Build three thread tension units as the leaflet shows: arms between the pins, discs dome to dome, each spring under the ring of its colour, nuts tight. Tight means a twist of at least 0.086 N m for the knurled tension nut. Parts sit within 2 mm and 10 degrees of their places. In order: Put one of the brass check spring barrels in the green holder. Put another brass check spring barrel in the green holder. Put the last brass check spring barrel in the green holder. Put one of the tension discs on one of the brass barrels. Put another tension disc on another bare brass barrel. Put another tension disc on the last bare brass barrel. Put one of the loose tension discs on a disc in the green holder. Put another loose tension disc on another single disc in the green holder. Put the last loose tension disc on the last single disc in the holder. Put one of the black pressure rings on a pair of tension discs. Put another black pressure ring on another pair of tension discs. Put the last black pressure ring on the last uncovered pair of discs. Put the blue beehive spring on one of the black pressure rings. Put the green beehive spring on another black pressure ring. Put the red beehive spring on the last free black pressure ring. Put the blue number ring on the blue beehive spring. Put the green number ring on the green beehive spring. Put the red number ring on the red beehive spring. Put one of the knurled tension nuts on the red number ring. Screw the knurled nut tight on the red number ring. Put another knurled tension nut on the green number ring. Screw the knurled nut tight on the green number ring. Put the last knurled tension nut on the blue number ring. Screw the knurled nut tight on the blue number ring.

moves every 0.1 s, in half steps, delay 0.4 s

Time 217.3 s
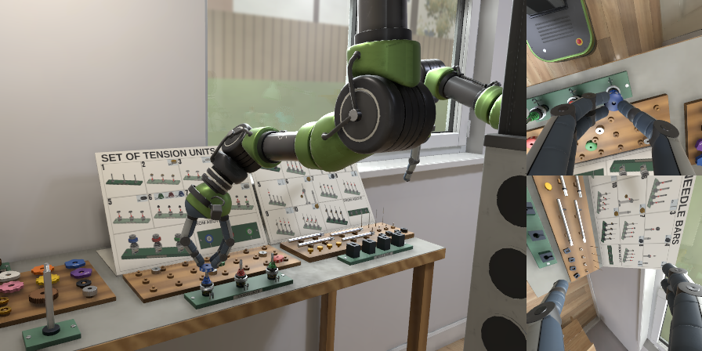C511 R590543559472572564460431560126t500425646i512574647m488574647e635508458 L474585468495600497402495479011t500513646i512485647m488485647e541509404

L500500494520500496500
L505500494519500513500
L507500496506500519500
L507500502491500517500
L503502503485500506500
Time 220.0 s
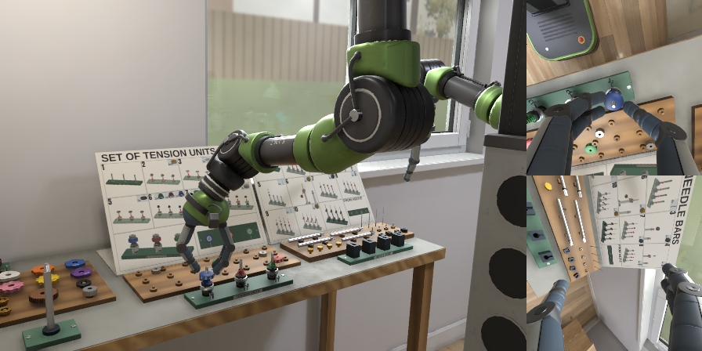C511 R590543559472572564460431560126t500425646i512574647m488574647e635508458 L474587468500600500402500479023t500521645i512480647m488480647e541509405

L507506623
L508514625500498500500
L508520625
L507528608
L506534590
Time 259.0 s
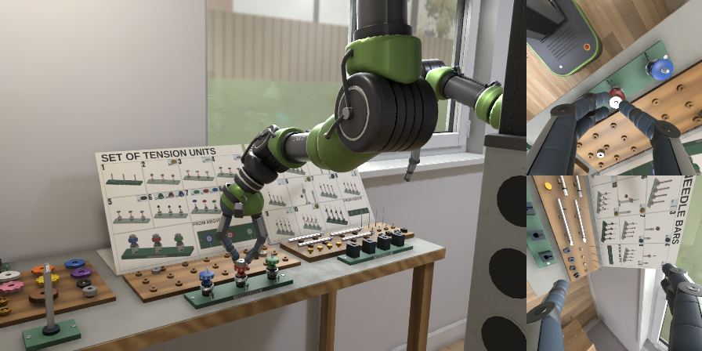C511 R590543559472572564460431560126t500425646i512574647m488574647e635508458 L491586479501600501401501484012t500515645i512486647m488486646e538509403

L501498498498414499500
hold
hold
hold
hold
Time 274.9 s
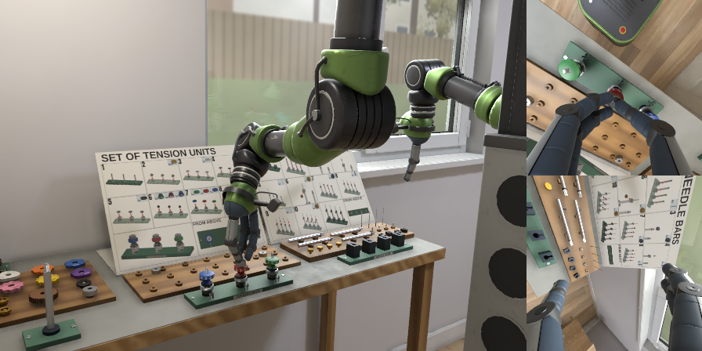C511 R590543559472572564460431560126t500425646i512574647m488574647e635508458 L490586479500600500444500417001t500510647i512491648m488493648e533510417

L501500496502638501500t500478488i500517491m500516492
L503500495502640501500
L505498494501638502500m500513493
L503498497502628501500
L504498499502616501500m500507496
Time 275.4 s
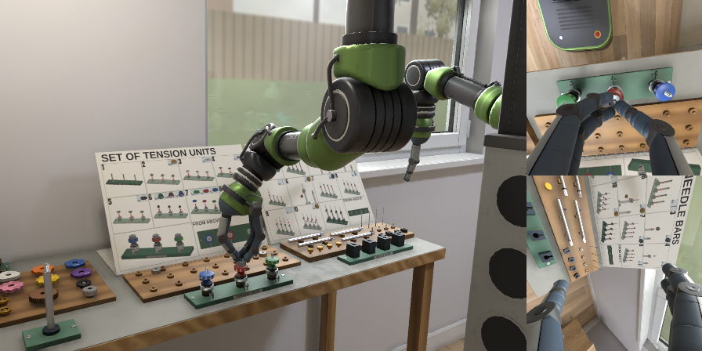C511 R590543559472572564460431560126t500425646i512574647m488574647e635508458 L490586479501600500402501483000t500509645i512489648m488497646e538509405

L505498503502596501500
L507498502502564501500i500507496
hold
Lt500483491i500506497m500507496
Lt500484491i500508496m500510495
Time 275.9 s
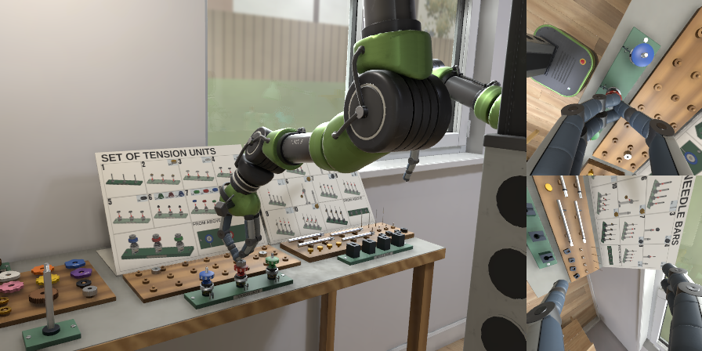C511 R590543559472572564460431560126t500425646i512574647m488574647e635508458 L490586479501600499422501563000t500507644i512501643m488502643e544507396

Lt500484491m500510495
hold
hold
hold
Lt500485492i500507497m500509496
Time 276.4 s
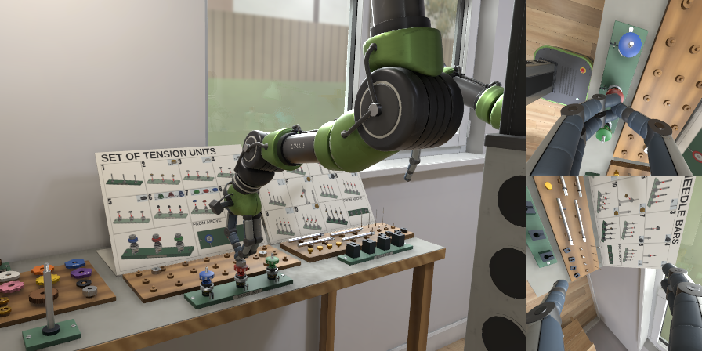C511 R590543559472572564460431560126t500425646i512574647m488574647e635508458 L491586479500600500432500574000t500504643i512499643m488500644e546507395

L501498498500494500500t500494496i500501500m500501499
L501500498500468500500t500506501i500491503m500490502
L501500498500438500500t500511502i500486503m500486502
L500500500500424500500t500510502
L498498501501440502500t500509502
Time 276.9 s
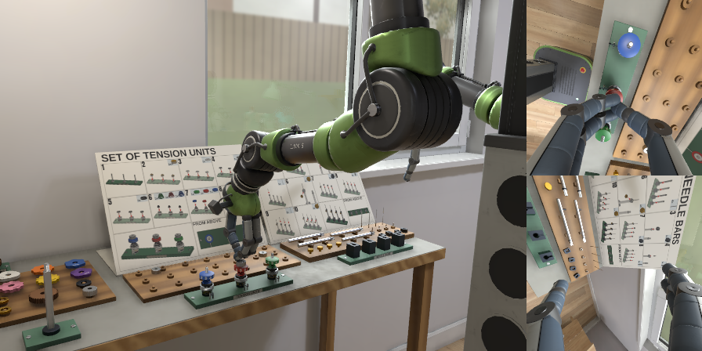C511 R590543559472572564460431560126t500425646i512574647m488574647e635508458 L491586479500600500432500573000t500504643i512499643m488500644e546507395

Lm500496501
hold
Lt500501500
Lt500499500
Lt500498500i500501500m500501500
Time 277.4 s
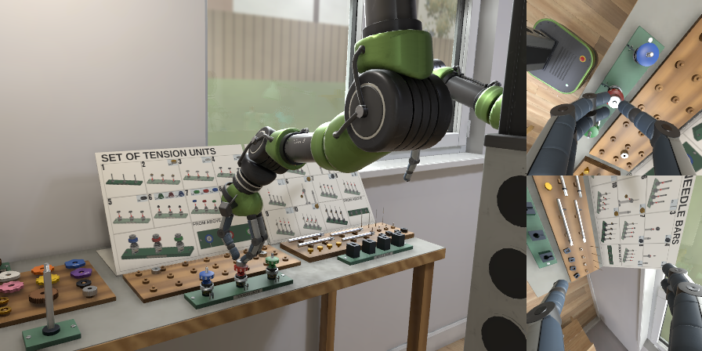C511 R590543559472572564460431560126t500425646i512574647m488574647e635508458 L490586479500600500410500543013t500516646i512486646m488486646e543507396

Lt500495500i500505500m500505500
Lt500495500
Lt500495500i500505500m500505500
Lt500495500i500505500m500505500
L501500498500502500500t500495500i500501500m500505500
L501500498500508500500t500495500i500500499m500505500
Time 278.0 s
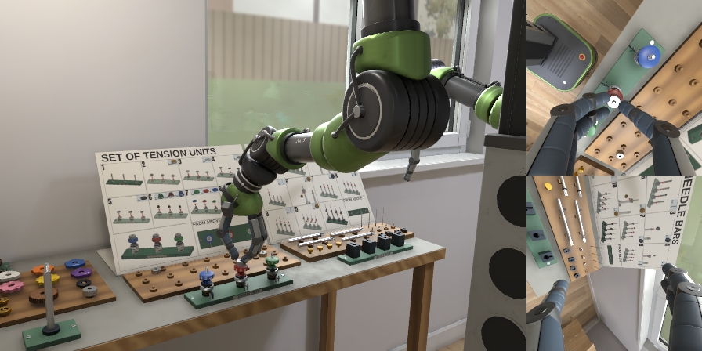C511 R590543559472572564460431560126t500425646i512574647m488574647e635508458 L490586479500600500409500542007t500513646i512488647m488489647e542507397

L501500498500510500500t500494497i500505498m500504498
L501500498500512500500t500487493i500511496m500510495
Lt500482489i500515493m500514492
Li500515493
Lt500479488i500517493m500515492
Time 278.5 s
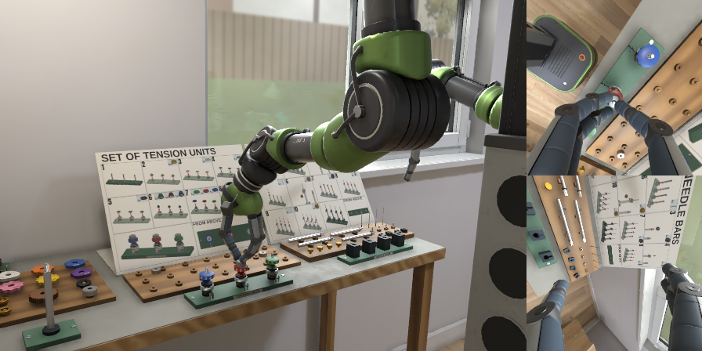C511 R590543559472572564460431560126t500425646i512574647m488574647e635508458 L491586479500600500411500545001t500509646i512489647m488492647e543507396

hold
Li500517493
hold
L499500498502504499500
L499500498502514499500
L499500498502524499500
L499500498500526500500
L499500498501524502500
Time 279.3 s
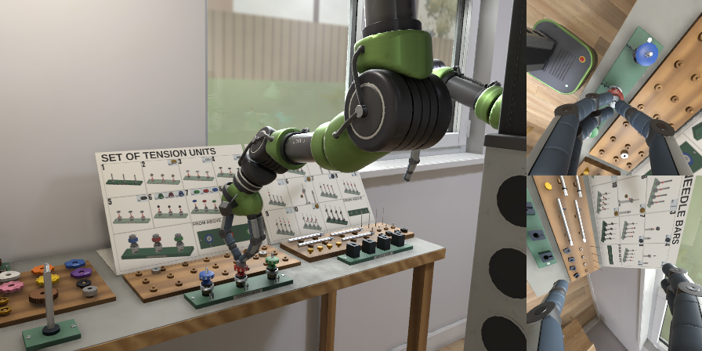C511 R590543559472572564460431560126t500425646i512574647m488574647e635508458 L491586479500600499412500547001t500510646i512490646m488493647e543507396

L501500498501516502500
hold
hold
hold
L499500496500512500500
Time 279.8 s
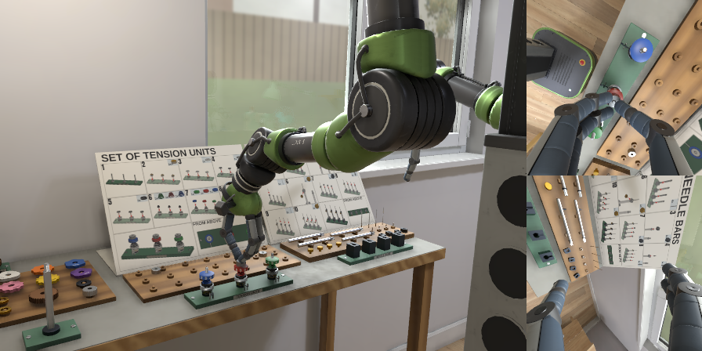C511 R590543559472572564460431560126t500425646i512574647m488574647e635508458 L491586479500600500419500559001t500509645i512489647m488493647e544507396

L499500496500522500500
L501500496500528500500
L501500496500526500500
L499500496500518500500
hold
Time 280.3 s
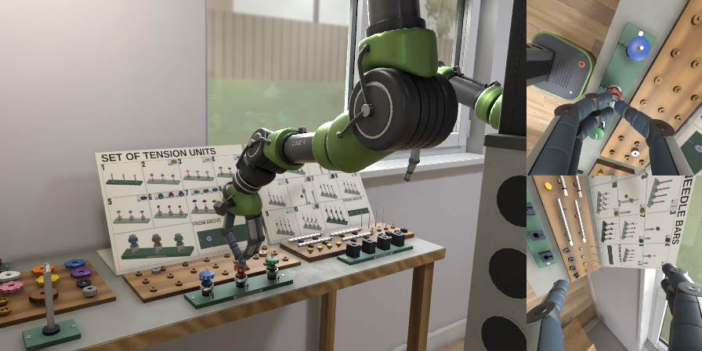C511 R590543559472572564460431560126t500425646i512574647m488574647e635508458 L491586479500600500422500563001t500509645i512489647m488493647e545507395

hold
hold
hold
L499500498500500500500
hold
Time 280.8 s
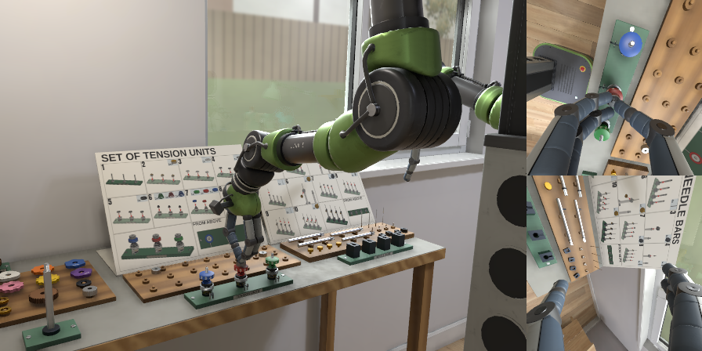C511 R590543559472572564460431560126t500425646i512574647m488574647e635508458 L491586479500600500431500572000t500508645i512489647m488494646e546507395

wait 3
Lt500485492i500515493m500510494
Lt500495497i500507497m500502498
Lt500504500i500500499m500494500
Lt500507501i500498500m500493501
Lt500508501i500498499m500492501
Lt500505501i500498500m500493501
Lt500501500m500498500
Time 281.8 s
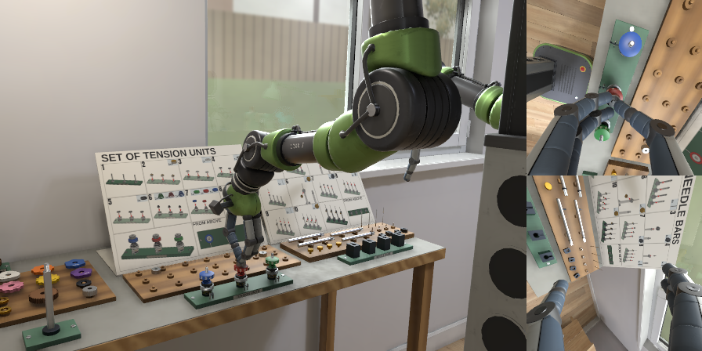C511 R590543559472572564460431560126t500425646i512574647m488574647e635508458 L491586479500600500431500572001t500509644i512488647m488493646e545507396

hold
L502498499
Lm500501500
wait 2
L503490510t500506500i500494500m500494500
L507482525
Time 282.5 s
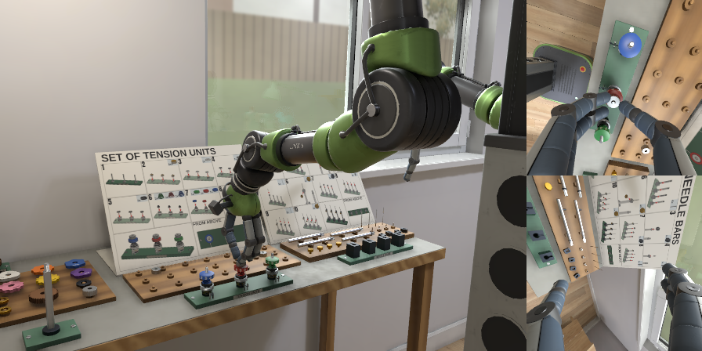C511 R590543559472572564460431560126t500425646i512574647m488574647e635508458 L491586479500600500431500572011t500515645i512486647m488486647e545507395

L515482556
L522490583500498500500
L527498605500496500500
L530504614
L531508618500496500500
L533514618500496500500
L532522616502496499500
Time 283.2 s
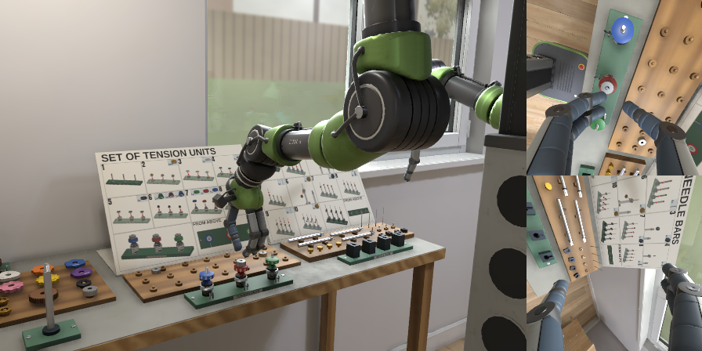C511 R590543559472572564460431560126t500425646i512574647m488574647e635508458 L493584488500600500431500572023t500521645i512481647m488480647e540508401

L530528610502496499500
L525534593502496499500
L519538572
L514536546
L507530525
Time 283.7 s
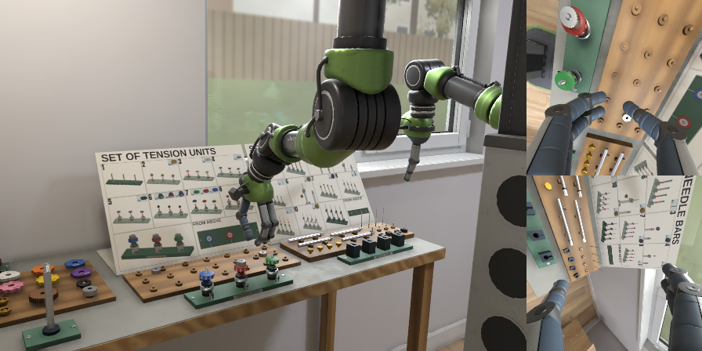C511 R590543559472572564460431560126t500425646i512574647m488574647e635508458 L499588514500600500428500570023t500521645i512481647m488480647e532509421

L505520509
hold
hold
hold
hold
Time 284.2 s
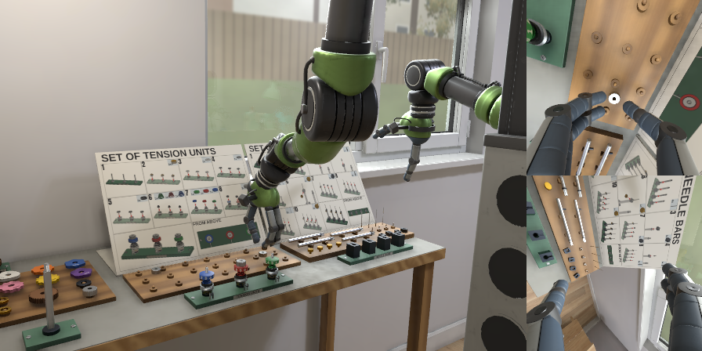C511 R590543559472572564460431560126t500425646i512574647m488574647e635508458 L502594524500600500427500569023t500521645i512481647m488480647e530508433

L500502500
L500506500
L499510498
L501512498
L501514498
L501514498
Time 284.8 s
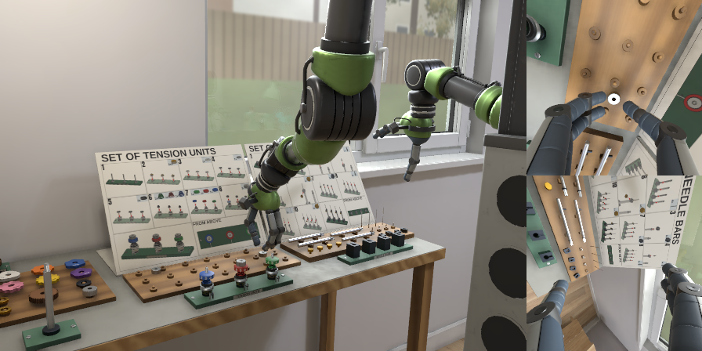C511 R590543559472572564460431560126t500425646i512574647m488574647e635508458 L502596524500600500427500569023t500521645i512481647m488480647e530508433

L501514498
L499514498
L500512500
hold
hold
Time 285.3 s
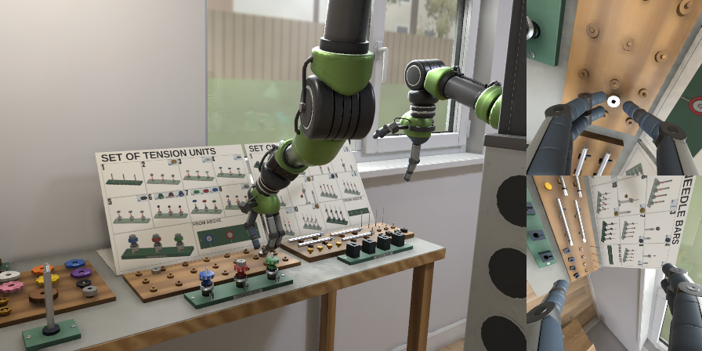C511 R590543559472572564460431560126t500425646i512574647m488574647e635508458 L502598524500600500427500569023t500521645i512481647m488480647e530508434

hold
Li500501500m500501500
Lt500495500i500505500m500505500
hold
Li500505500m500505500
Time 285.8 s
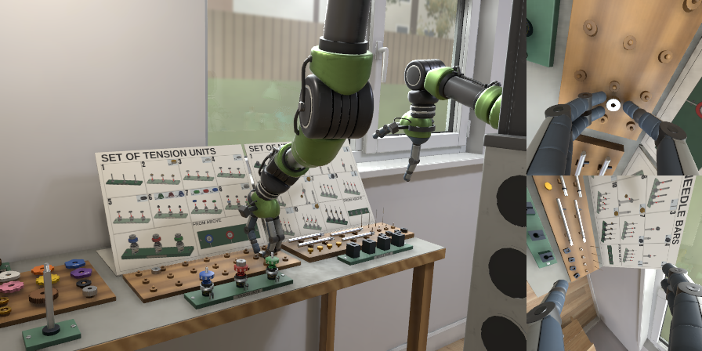C511 R590543559472572564460431560126t500425646i512574647m488574647e635508458 L502600524500600500428500569023t500521645i512481647m488480647e530507435

Lt500495500i500505500m500505500
Lt500500501i500503500m500505500
Lt500499500i500501500m500501500
Lt500496498i500504498m500503498
Lt500494497i500505498m500504498
hold
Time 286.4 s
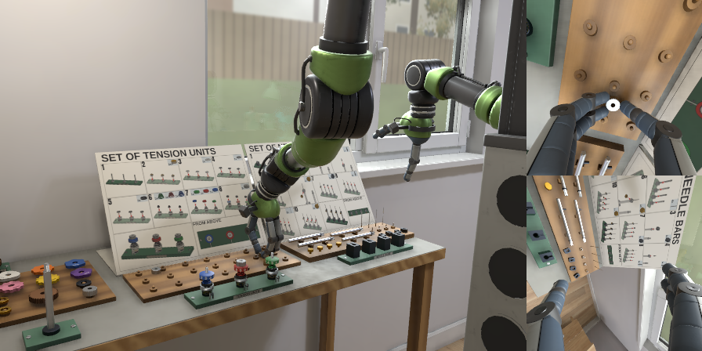C511 R590543559472572564460431560126t500425646i512574647m488574647e635508458 L502600525500600500428500569013t500516646i512485647m488486647e530507435

L499498498t500494498
L499494498i500505498
L501490498
L501482498
L501472498
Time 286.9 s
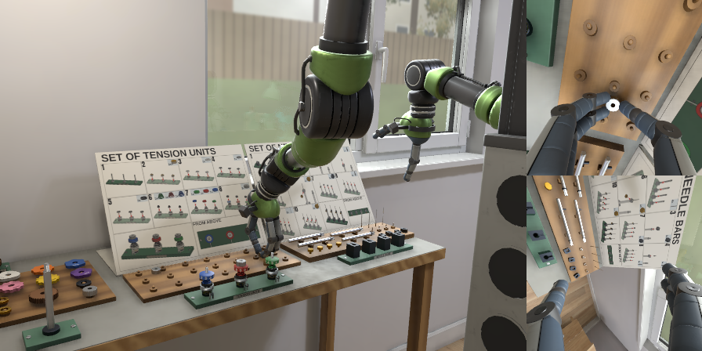C511 R590543559472572564460431560126t500425646i512574647m488574647e635508458 L502600525500600500428500569012t500515645i512486647m488486647e530507435

L500458487500492500500
L503442474500480500500
L508436443500466500500
L512436413500456500500
L516448385498450501500
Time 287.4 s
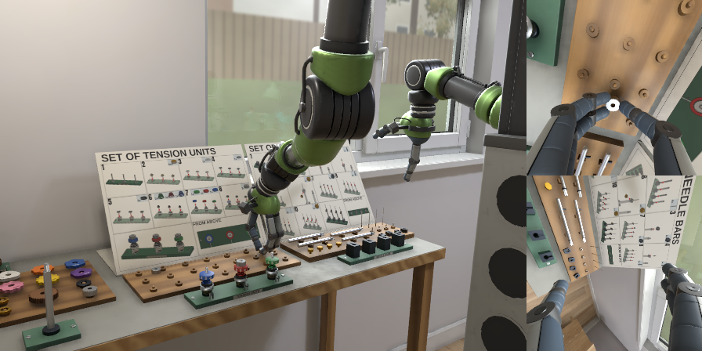C511 R590543559472572564460431560126t500425646i512574647m488574647e635508458 L502595524500600500426500567012t500515645i512486647m488486647e530508433

L518460370498448501500
L518476372498450501500
L517488387500452500500
L512496413500460500500
L507502439498472501500
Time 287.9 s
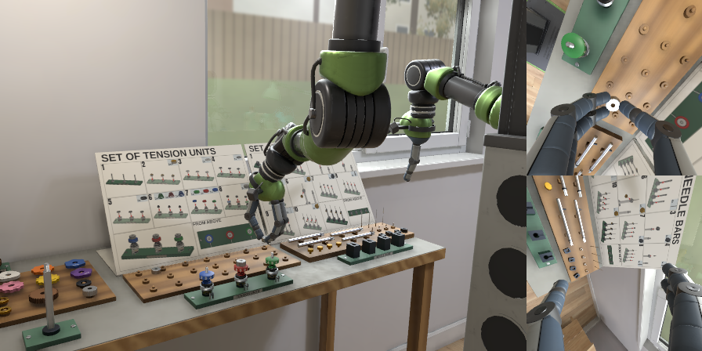C511 R590543559472572564460431560126t500425646i512574647m488574647e635508458 L504585508500600500411500545012t500515645i512486647m488486647e533510416

L504502463498482501500
L503502480
hold
hold
hold
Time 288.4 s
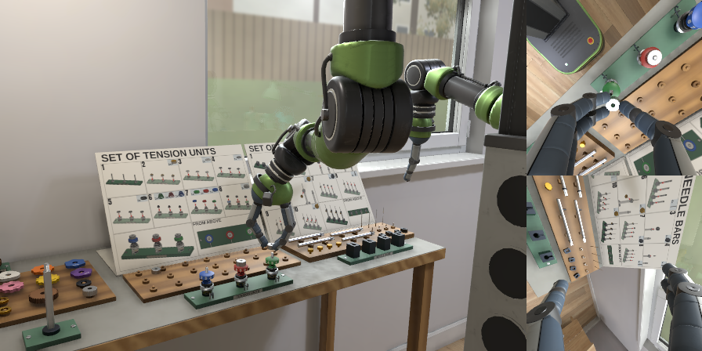C511 R590543559472572564460431560126t500425646i512574647m488574647e635508458 L506584491500600500402500521012t500515645i512486647m488486647e535509404

L501500498
L501502498
L501506498
L501508498
L501508498
L501508498
L502510499
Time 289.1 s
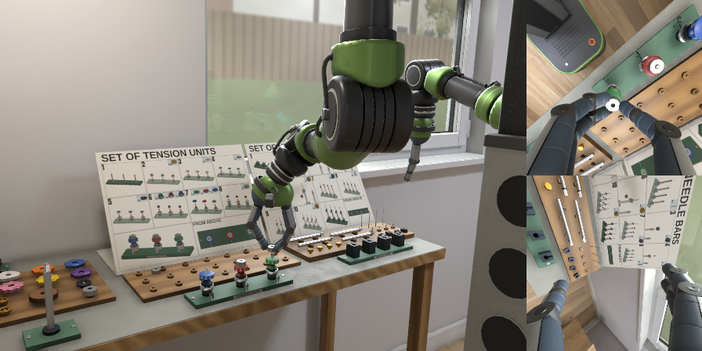C511 R590543559472572564460431560126t500425646i512574647m488574647e635508458 L507584490500600500402500520012t500515645i512486647m488486647e535509403

L502510499
L500510500
L499506498
hold
hold
